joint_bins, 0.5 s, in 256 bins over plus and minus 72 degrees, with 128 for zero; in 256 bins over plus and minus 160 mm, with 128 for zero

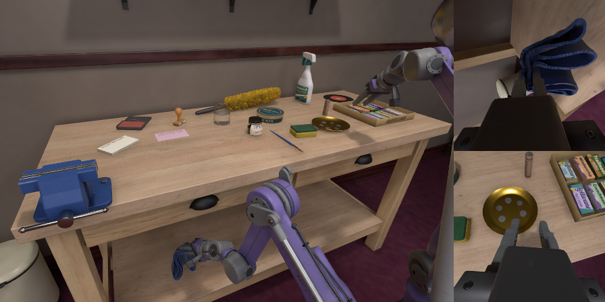R joints 41 -15 51 26 37 -24, 412 -426 1019, 62 -33 -71, -47 -88 0, 32. L joints 6 40 150 -29 25 -53, 585 297 461, 77 30 -57, -53 -20 -82, 9. Torso joints 8. Camera -99 538 1307, 74 -48 -47, -54 -84 1

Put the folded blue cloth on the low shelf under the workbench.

128 128 128 128 128 128 103 125 150 116 119 125 136 13 128
